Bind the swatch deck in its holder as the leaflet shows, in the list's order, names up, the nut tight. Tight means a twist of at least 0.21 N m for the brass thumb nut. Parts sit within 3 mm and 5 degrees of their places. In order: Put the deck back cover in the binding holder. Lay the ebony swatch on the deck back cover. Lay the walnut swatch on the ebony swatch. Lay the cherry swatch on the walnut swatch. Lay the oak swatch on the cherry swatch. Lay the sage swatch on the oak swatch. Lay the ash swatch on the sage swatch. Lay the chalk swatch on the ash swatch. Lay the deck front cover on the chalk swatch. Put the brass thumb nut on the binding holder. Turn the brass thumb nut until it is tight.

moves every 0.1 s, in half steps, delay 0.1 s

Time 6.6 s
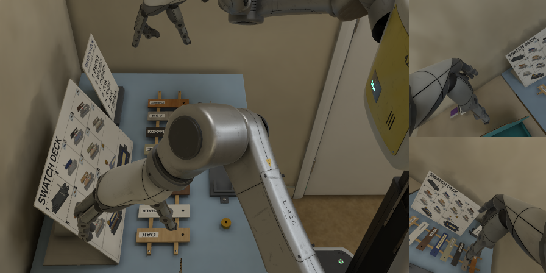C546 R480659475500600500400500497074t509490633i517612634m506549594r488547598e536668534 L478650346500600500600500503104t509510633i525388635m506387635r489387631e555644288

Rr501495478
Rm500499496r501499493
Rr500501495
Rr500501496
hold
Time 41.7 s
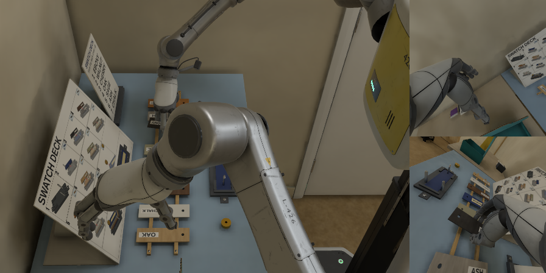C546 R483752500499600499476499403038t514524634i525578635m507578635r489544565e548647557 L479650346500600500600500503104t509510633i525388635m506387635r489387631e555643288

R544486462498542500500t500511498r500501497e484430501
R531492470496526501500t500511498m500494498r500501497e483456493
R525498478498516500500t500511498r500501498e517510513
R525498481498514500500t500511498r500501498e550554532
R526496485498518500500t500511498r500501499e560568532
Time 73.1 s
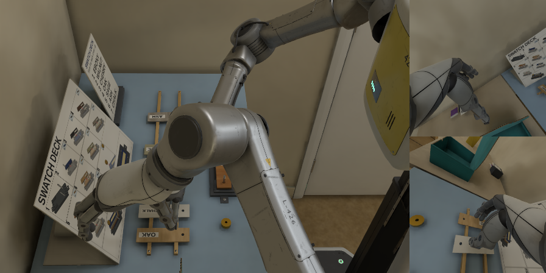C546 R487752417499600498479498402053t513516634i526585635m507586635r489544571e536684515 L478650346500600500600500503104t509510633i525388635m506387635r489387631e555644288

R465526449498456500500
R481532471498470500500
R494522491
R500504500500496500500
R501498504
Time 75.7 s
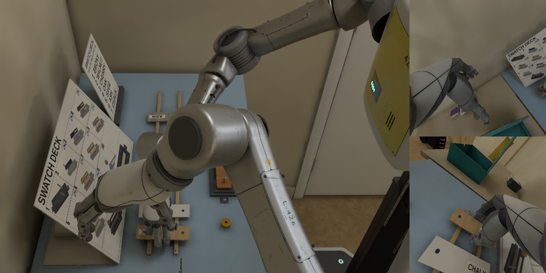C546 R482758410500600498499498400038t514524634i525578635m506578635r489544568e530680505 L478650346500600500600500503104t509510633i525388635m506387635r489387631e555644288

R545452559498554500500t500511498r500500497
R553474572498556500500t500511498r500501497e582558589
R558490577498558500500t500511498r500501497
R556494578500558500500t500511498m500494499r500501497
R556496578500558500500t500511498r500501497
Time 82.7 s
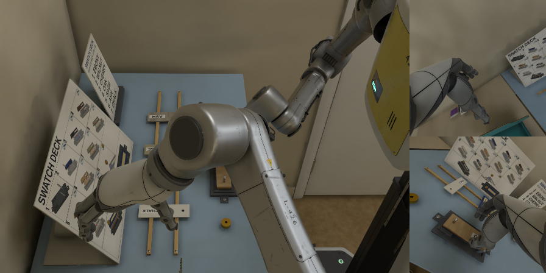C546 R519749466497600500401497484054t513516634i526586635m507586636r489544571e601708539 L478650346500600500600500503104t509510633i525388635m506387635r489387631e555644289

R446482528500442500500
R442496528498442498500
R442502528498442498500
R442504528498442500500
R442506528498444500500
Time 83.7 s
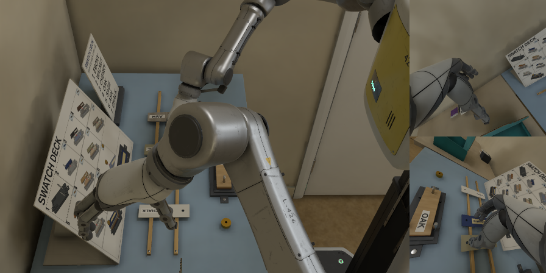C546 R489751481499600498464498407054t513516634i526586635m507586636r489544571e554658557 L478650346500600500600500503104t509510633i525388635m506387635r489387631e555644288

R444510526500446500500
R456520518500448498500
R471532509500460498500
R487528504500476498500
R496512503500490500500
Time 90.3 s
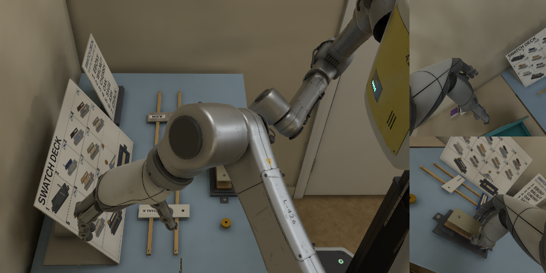C546 R522754465497600498400497499038t514523634i526577635m507577635r489547560e606711534 L478650346500600500600500503104t509510633i525388635m506387635r489387631e555644288

R504502497t498511498
R504504501500498500500t498511498
R503506504t498511498
R500506502t498511498
R500508502t498511498
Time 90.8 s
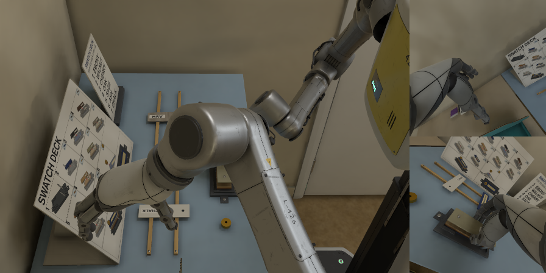C546 R522755465497600499400497499038t514523634i526577635m507578635r489547560e606711534 L478650346500600500600500503104t509510633i525388635m506387635r489387631e555644288

R500514502t498511498
R502520502t497511498
R504518499t497511498
R504510499t497511498
R502504502t497511498
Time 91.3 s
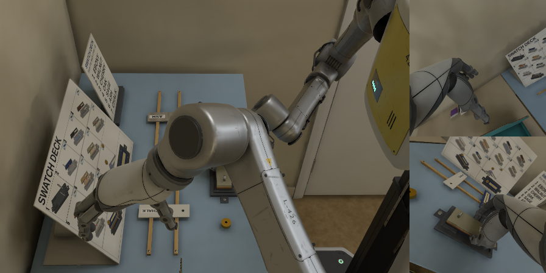C546 R522759465497600499400497498038t514523634i526577635m507578635r489547560e607712533 L478650346500600500600500503104t509510633i525388635m506387635r489387631e555644288

Rt497511498
Rt497511498
Rt497511498
Rt498508498i500496499m500497499
Rt499503500i500498500m500499500
Rt500499500i500501500m500501500
hold
Rt500499500i500501500m500501500
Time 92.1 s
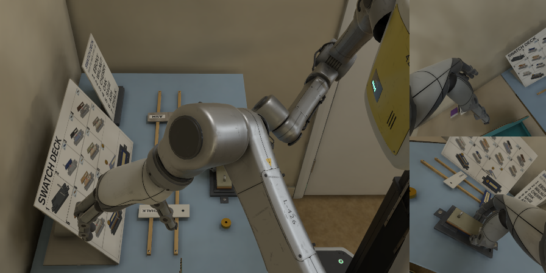C546 R522760465497600499400497499041t514521634i526578636m507579635r489547560e608712533 L478650346500600500600500503104t509510633i525388635m506387635r489387631e555644288

Ri500501500m500501500
Rt500497500i500503500m500503500
Rt499494500i500507500m500506500r500499503
Rt499495500r500497507
Rm500504500r500497507
Rr500498507
R500478502e487496508
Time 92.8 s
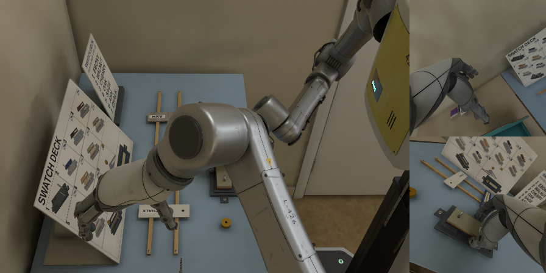C546 R522760465497600498400497499053t513516634i526585635m507585635r489544567e608712533 L478650346500600500600500503104t509510633i525388635m506387635r489387631e555644288

R499448504500498500500r500500503e480490516
R487436520500482500500e465468545
R469442544500462502500r500500501e448432586
R452464563500446500500
R442486575500442500500
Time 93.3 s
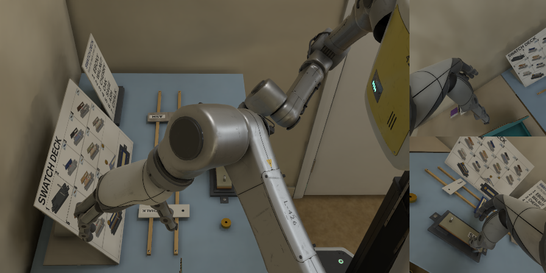C546 R518748471497600498402496480054t513516634i526585635m507586635r489544571e598699549 L478650346500600500600500503104t509510633i525388635m506387635r489387631e555644288

R439500580500442500500
R441504579498440500500
R440504577498440500500
R440504577498442500500
R445502570498450500500
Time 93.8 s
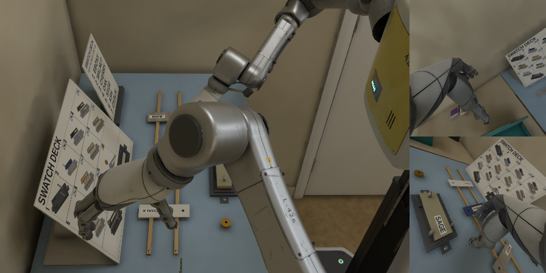C546 R502749491498600498427497432054t513516634i526585635m507586635r489544571e578665567 L478650346500600500600500503104t509510633i525388635m506387635r489387631e555644288

R454500561498462500500
R462500551500468500500e416408484
R466500549502470500500e440448480
R460500552504464499500e468504479
R455500556502456500500e477546473
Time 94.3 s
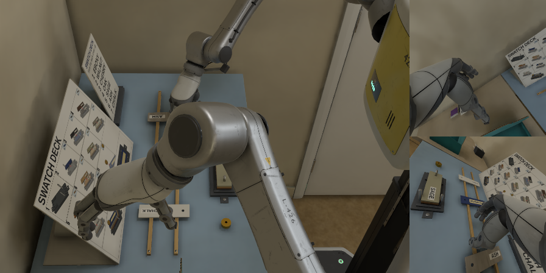C546 R491750506498600498455497411054t513516634i526585635m507586635r489544571e562648566 L478650346500600500600500503104t509510633i525388635m506387635r489387631e555644288

R450506563500448498500e465558459
R443514569500444498500e440558437
R451524557500450498500
R470534536500462500500
R489532516502478500500
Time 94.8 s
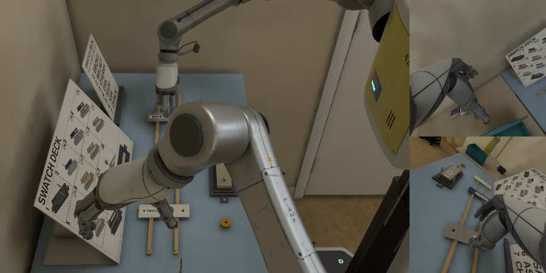C546 R479754522499600496498496400054t513516634i526586635m507586635r489544571e550662552 L478650346500600500600500503104t509510633i525388635m506387635r489387631e555644288

R501516506
hold
hold
hold
hold
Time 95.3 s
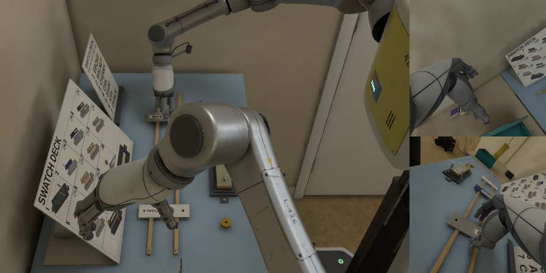C546 R478758524500600497504497400054t513516634i526586635m507586635r489544571e548664550 L479650346500600500600500503104t509510633i525388635m506387635r489387631e555644288

hold
R502498498
hold
R504496497
hold
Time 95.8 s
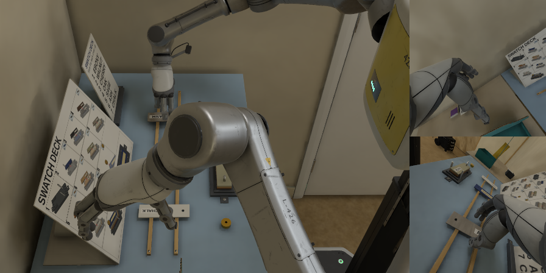C546 R478758523500600497504497400054t513516634i526586635m507586635r489544571e548664550 L478650346500600500600500503104t509510633i525388635m506387635r489387631e555644288

R502498500500498500500
R502502498
R503514495
R505526495t500502500i500498500m500498500
R506530497t501505500i500495500m500495500
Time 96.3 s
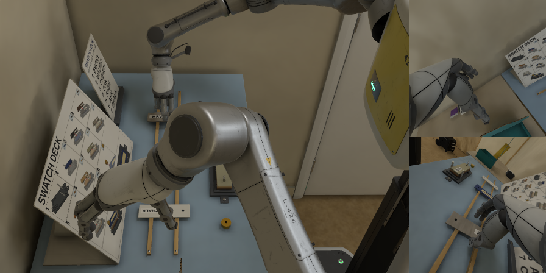C546 R478760523500600497505497400054t513516634i526585635m507586635r489544571e547666548 L478650346500600500600500503104t509510633i525388635m506387635r489387631e555644288

R504526497t501508500i500495500m500491500
R504514499t501504500i500495500m500495500
Rt501504500i500495500m500495500
Rt499500500i500499500m500499500
Rt500504499i499498499m500497499r500500499
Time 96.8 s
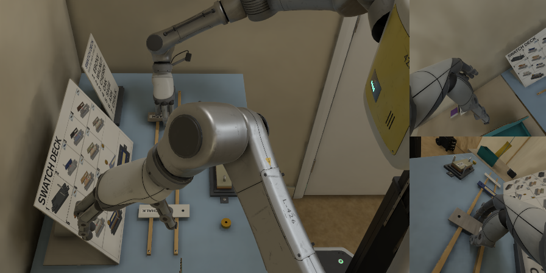C546 R478765523500600497505497400040t514522634i526578636m507578636r489544571e546668545 L478650346500600500600500503104t509510633i525388635m506387635r489387631e555644288

Rt501509498i499497499m500496498r500500497
Rt501511498i499496499m500495498
Rt500510499r500500497
R504496499t500510499i500495500m499494499r500500497
Rt500510498r500500497
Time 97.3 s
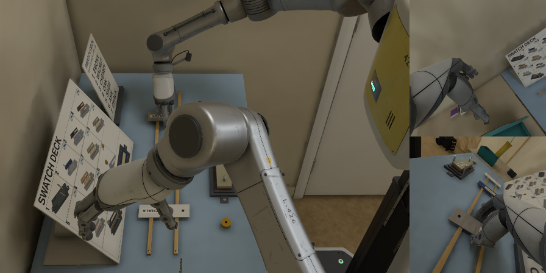C546 R478765523500600497505497400038t514523634i525578635m507578635r489544568e546668546 L478650346500600500600500503104t509510633i525388635m506387635r489387631e555644288

Rt500511498r500500497
Rt500511498r500501497
Rt500511498r500501497
R502484500t500510498r500501497
R502462498500502500500t500510498r500501498
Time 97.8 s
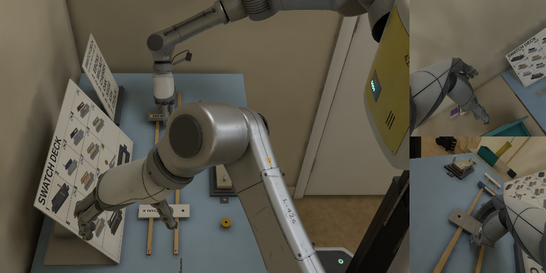C546 R478764523500600497505497400038t514524634i526578636m506577635r489545563e547668546 L478650346500600500600500503104t509510633i525388635m506387635r489387631e555644288

R510442490500514500500t500510498r500501498e520458543
R526432473500534500500t500511498r500501499e544440569
R543442454500550502500t500511498i499495499r500501499e558436575
R556464436500558502500t500511498e553440562
R557482433498554500500t500511498e535450541
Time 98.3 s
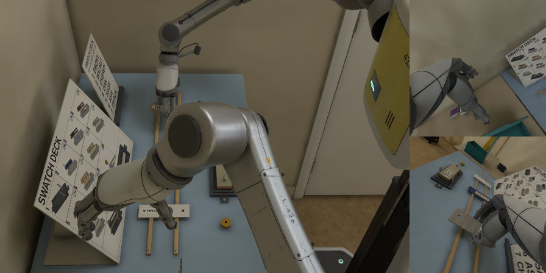C546 R484751516499600499478499402038t514523634i525577636m506577635r489546560e559652563 L478650346500600500600500503104t509510633i525388635m506387635r489387631e555643288

R547490441496542501500t500511498
R537494453498534502500t499511498
R537496453498532500500t499511498e529512513
R545496444496534501500t499511498e564570515
R551496443496540503500t499511498
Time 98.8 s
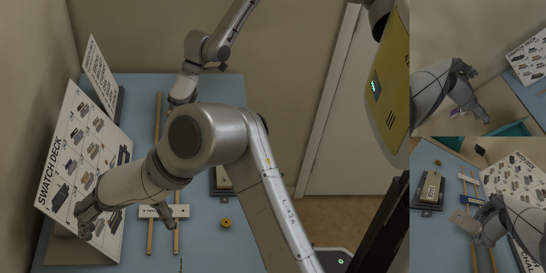C546 R494749501500600499445499417038t514523634i525577636m506577635r489546560e568652568 L478650346500600500600500503104t509510633i525388635m506387635r489387631e555644288

R553496442499544504500t499511498
R554496436501550504500t499511498
R558496427500558502500t499510498
R560496423500560502500t499510498
R562496422500560502500t499511498
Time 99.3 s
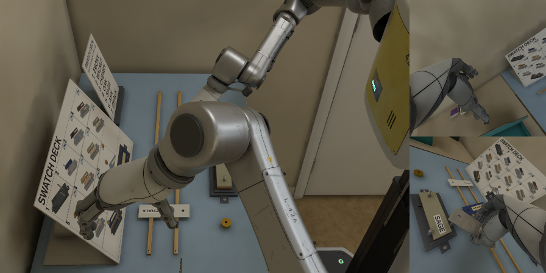C546 R508748483499600498414498449038t514523634i525577636m506577635r489546560e590685560 L478650346500600500600500503104t509510633i525388635m506387635r489387631e555644288

R562496424500560502500t499511498i500495499
R559500429502556502500t498511498
R545512445502544502500t498511498
R530520464502530500500t498511498
R515514483502514500500t498511498m500494499
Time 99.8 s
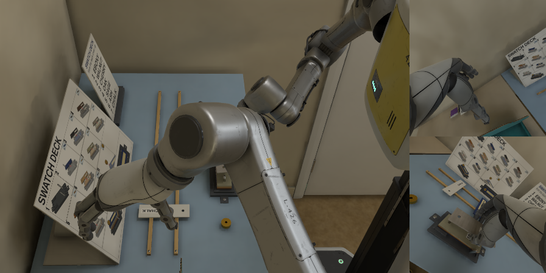C546 R521749466497600499400497494038t514523634i525577636m506577635r489546560e603709536 L478650346500600500600500503104t509510633i525388635m506387635r489387631e555644289

Rt498511498
Rt498511498
R502500502t498511498
Rt498511498
Rt498511498
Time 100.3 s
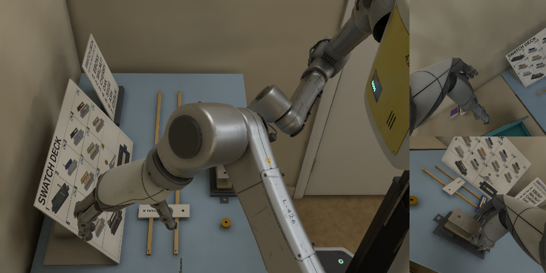C546 R522750465497600500400497497038t514523634i525577635m507577636r489546560e603711535 L478650346500600500600500503104t509510633i525388635m506387635r489387631e555644289

Rt498511498
Rt498511498
Rt498511498
Rt498511498
R500500502t497511498
R501500504t497511498
Rt497511498
R502500502t497511498
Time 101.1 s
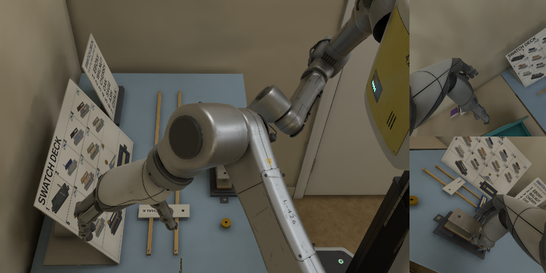C546 R522751465497600500400497497038t514523634i525577635m507577636r489546560e603710535 L478650346500600500600500503104t509510633i525388635m506387635r489387631e555644288

Rt497511498
Rt497511498
R502502502t497511498e492498503
R502508502t497511498e494498503
R502510502t497511498
R502508502t497511498
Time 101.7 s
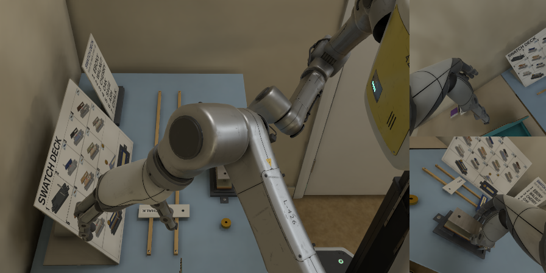C546 R522752465497600500400497497038t514523634i525577635m507577636r489546560e603710535 L478650346500600500600500503104t509510633i525388635m506387635r489387631e555644288

R502506502t497511498
R500504502t497511498
R500502502500502500500t497511498
R500502502500504500500t497511498
R502502500t497511498
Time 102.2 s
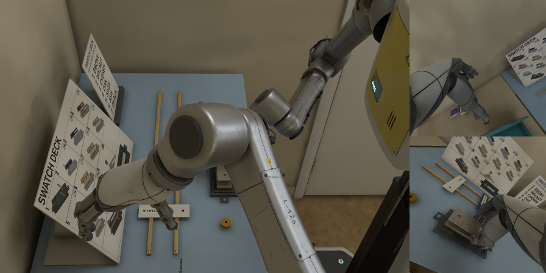C546 R522754465497600500400497498038t514523634i525577635m507577636r489546560e604711535 L478650346500600500600500503104t509510633i525388635m506387635r489387631e555644288

R504502497500500500500t497511498
R504504499500498500500t496511498
R503506504t496511498
R503506504t496511498m501494498
R500506502t496511498
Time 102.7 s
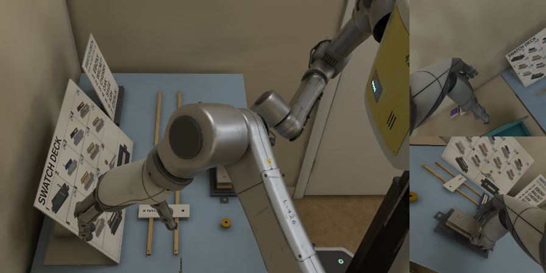C546 R522755465497600500400497498038t514523634i526577635m507577636r489546560e604711535 L478650346500600500600500503104t509510633i525388635m506387635r489387631e555644288

R500510500t496511498
R502512500t496511498m499495498
R504514501t496511497
R502512502t496511498
R502506502t496511498
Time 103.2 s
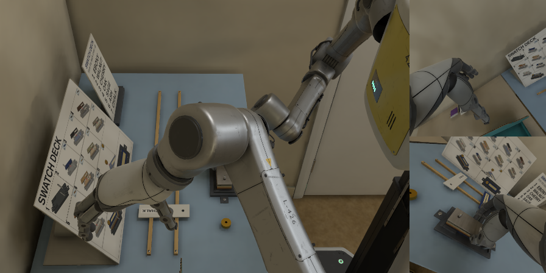C546 R522758465497600500400497498038t514523634i526577635m507577635r489546560e605711534 L478650346500600500600500503104t509510633i525388635m506387635r489387631e555644288

Rt496511498
R502500502t496511498m500495499
Rt496511498
Rt496510498
Rt498505499i500498499m500497499
R502498502t500499500i500501500m499500500
Rm500501500
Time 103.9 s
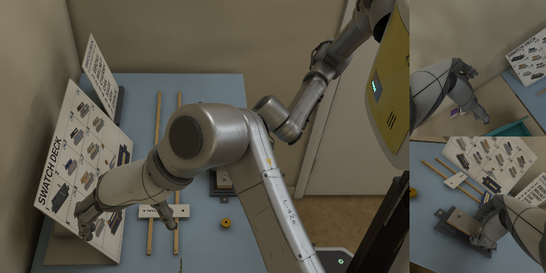C546 R522759465497600500400497498039t514522634i526577635m507577635r489546560e605711534 L478650346500600500600500503104t509510633i525388635m506387635r489387631e555644288

Ri500501500
Rt500499500i500501500m500501500
Ri500502500m500502500
Rt499495500i500506500m500506500r500499501
Rt499494500i500507500m500507500r500498505
Rt499496500i500505500m500505500r500499506
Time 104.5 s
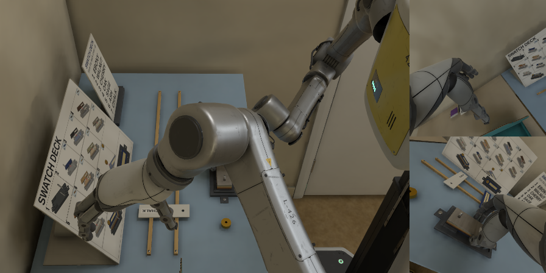C546 R522759465497600500400497498050t513517634i526584635m507584636r489545562e605711534 L478650346500600500600500503104t509510633i525388635m506387635r489387631e555644288

Rr500499506
R500486500500498500500r500499506
R500458498500496500500r500499505
R490442492500486500500e461482519
R476444476500466500500e432468530
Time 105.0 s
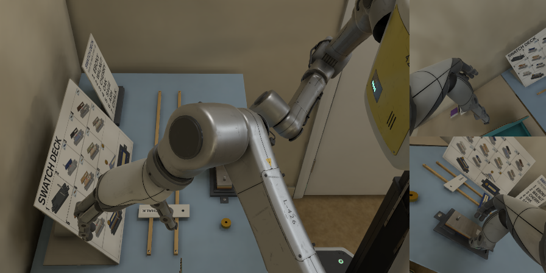C546 R521752464497600500400497493053t513516634i526585635m507586636r489544571e602710536 L478650346500600500600500503104t509510633i525388635m506387635r489387631e555644288

R461462464500450500500e412460531
R452482456500444500500
R447496452498442500500
R447504450498442498500
R449504452498444498500
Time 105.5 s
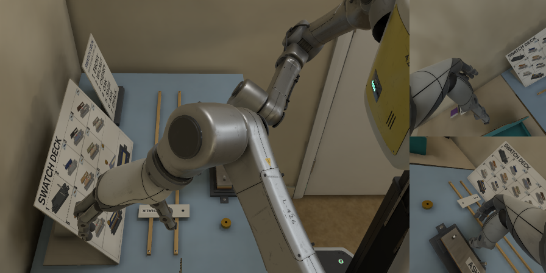C546 R508748453498600500416498447053t513516634i526585635m507586636r489544571e578699541 L478650346500600500600500503104t509510633i525388635m506387635r489387631e555644288

R449504452498444500500
R447506450498442500500
R447506450498442500500
R447504452498444498500
R447504452498444498500
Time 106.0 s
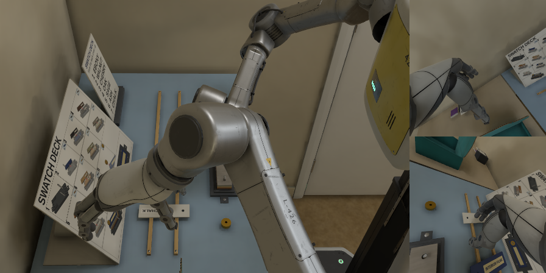C546 R494750440499600499454498411053t513516634i526585635m507586636r489544571e550683537 L478650346500600500600500503104t509510633i525388635m506387635r489387631e555644288

R447506452498444500500
R447512452498444500500
R453520461498450500500
R469528473498462500500
R487528486500476500500
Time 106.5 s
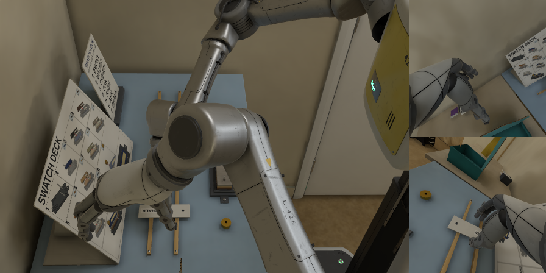C546 R481755429500600497498497400053t513516634i526585635m507586636r489544571e528668519 L478650346500600500600500503104t509510633i525388635m506387635r489387631e555643288

R497516496500488500500
hold
hold
hold
R502514502
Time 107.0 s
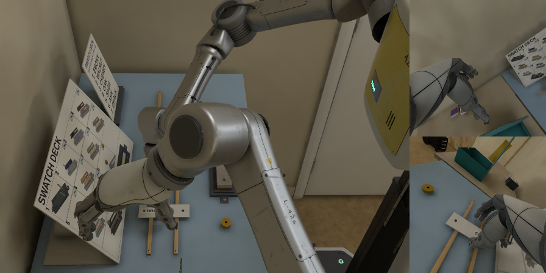C546 R481758429500600497503497400053t513516634i526585635m507586636r489544571e527670516 L478650346500600500600500503104t509510633i525388635m506387635r489387631e555643288

R502530502t500502500i500498500m500498500
R502532502t501505500i500495500m500494500
R500524502t501509500i500492500e501512482
R502514502t501505500i500495500m500495500
Rt501504500i500495500m500495500
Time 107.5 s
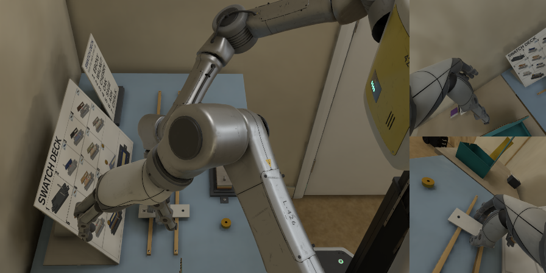C546 R480765429500600497503497400041t514522634i526579635m507580636r489544571e528673513 L478650346500600500600500503104t509510633i525388635m506387635r489387631e555643288

Rt500500499i500499500m500499500
Rt500505499i500498500m500498499r500500499
Rt501510498i499497499m500497498r500500497
Rt501512498i499495499m500496498
Rt500510498r500500497
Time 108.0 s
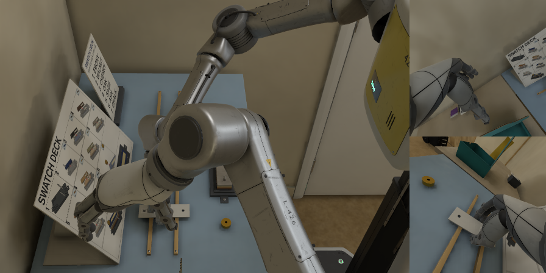C546 R480765429500600497503497400038t514524634i525578635m507578635r489544569e528673513 L478650346500600500600500503104t509510633i525388635m506387635r489387631e555643288

R502496502t500510498i500494499m500495499r500500497
Rt500510498r500500497
Rt500510498r500500497
Rt500510498r500501497
Rt500510498r500501497
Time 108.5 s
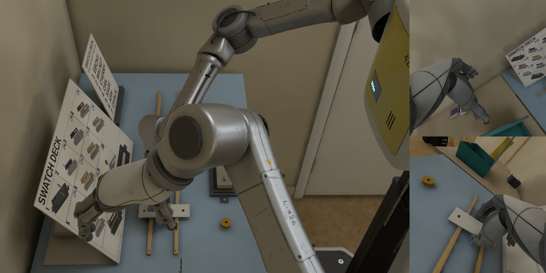C546 R480765429500600497503497400038t514524634i526578635m507578635r489544564e528673513 L478650346500600500600500503104t509510633i525388635m506387635r489387631e555643288

R502486502t500510499r500501497
R504464501t500510499r500501498
R508446509500514502500t500510498
R520438521500534500500t500511498r500502499
R536446532500550498500t500511498
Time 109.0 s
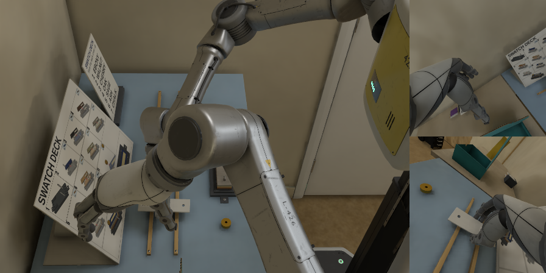C546 R482755430499600498492498400038t514524634i526578635m507578635r489546561e528667521 L478650346500600500600500503104t509510633i525388635m506387635r489387631e555643288

R550462542498554498500t500510498
R559478547498556500500t500510498
R559490551498558500500t500510498
R557496551498558500500t500510498
R557498551500558502500t500510498
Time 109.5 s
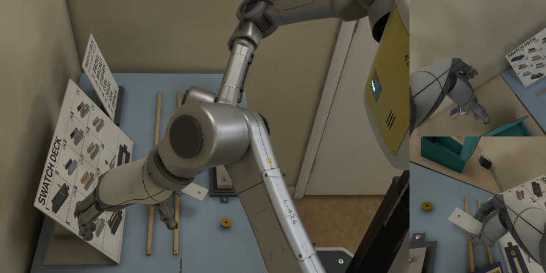C546 R496749442499600497444497417038t514524634i526578635m507578635r489547560e552682540 L478650346500600500600500503104t509510633i525388635m506387635r489387631e555644288

R556496553500558502500t500510498
R556496553500558500500t500510498
R558498553502558500500t500510498
R558500553502558500500t500510498
R557500551502558500500t500510498
